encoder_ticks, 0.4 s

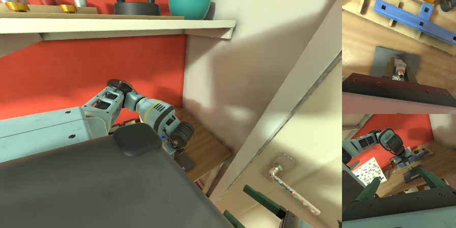R joints 101 48 -108 136 -5 -1 -83, 299 23 268, 0 98 -22, 94 -8 -33, 110. L joints 97 62 -105 132 -115 95 -17, 322 328 103, 0 35 -94, 100 -1 -1, 24. Torso joints 480. Base. Head 51 39. Camera 115 67 614, 49 61 -63, 78 -63 0
3196,2589,817,3599,1989,2032,1099,110,3147,2750,850,3553,738,3133,1859,24,480,0,0,2048,2628,2488

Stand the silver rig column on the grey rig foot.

3191,2589,817,3596,1988,2034,1098,110,3143,2742,830,3541,726,3117,1863,1,482,0,0,2048,2627,2489
